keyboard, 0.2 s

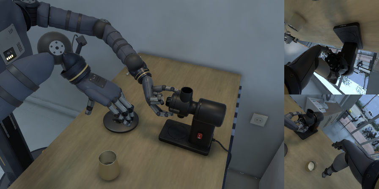R -85 431 465, 0 100 0, 99 0 -16, 96, tips 15 -12 123, 21 106 124, 4 106 125, -13 107 122, -28 104 102. L 122 549 658, 92 3 -40, 31 -66 68, 71, tips 15 -3 125, 24 -90 126, 7 -90 125, -10 -43 55, -22 -42 51. Base. Camera 717, 1 61 79, 100 -1 0

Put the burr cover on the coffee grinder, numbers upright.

L> a1 z4 thumb 0 4 0 index 0 -5 0 middle 0 -5 0
